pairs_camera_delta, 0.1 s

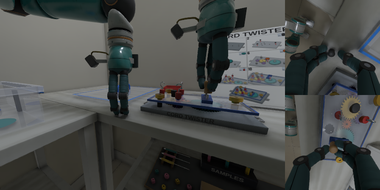R 153 -28 232, 9 96 26, 27 -28 92, 9, tips 0 -14 145, 12 13 147, -12 11 146. L -53 31 274, 0 98 20, 1 -20 98, 22, tips 0 20 146, 12 -19 147, -12 -19 147. Base. Head 28 12. Camera 104, 0 -98 -21

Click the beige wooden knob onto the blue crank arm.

R: position x=+0 y=-3 z=+0 grip=-9 thumb thumb_x=+0 thumb_y=+6 thumb_z=-3 index index_x=+0 index_y=-7 index_z=-2 middle middle_x=+0 middle_y=-5 middle_z=-2 | L: position x=+0 y=+2 z=+0 rotation rx=-0.3 ry=+0.2 rz=+0.1 grip=+1 thumb thumb_x=+0 thumb_y=+1 thumb_z=+0 index index_x=+0 index_y=+0 index_z=+0 middle middle_x=+0 middle_y=+0 middle_z=+0 | base forward=+0 left=+0 turn_left=+0.0
